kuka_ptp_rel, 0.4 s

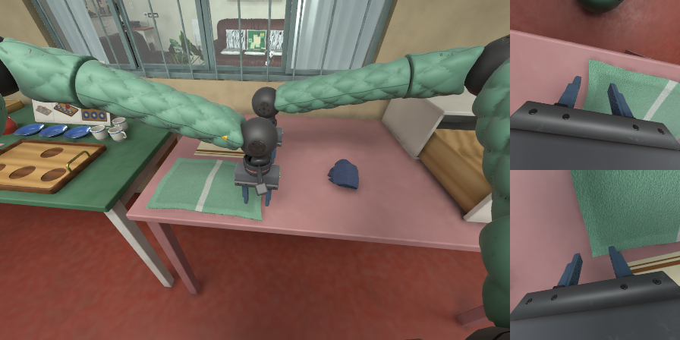R joints 108 41 -113 114 98 -74 86, 703 -132 52, 0 0 -100, 29 96 0, 50. L joints 107 20 -107 126 -83 72 -94, 516 -75 53, 0 1 -100, 28 96 1, 50. Torso joints 505. Base. Camera 147 -15 493, 75 -11 -66, -15 -99 0

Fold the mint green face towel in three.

R: PTP_REL {A1 -0.64, A2 -0.02, A3 -0.22, A4 0.01, A5 -0.70, A6 0.47, A7 0.18}
L: PTP_REL {A1 -0.24, A2 -0.41, A3 -0.88, A4 -0.06, A5 -0.75, A6 -0.72, A7 0.34}
SET_torso({t1 -0.9})
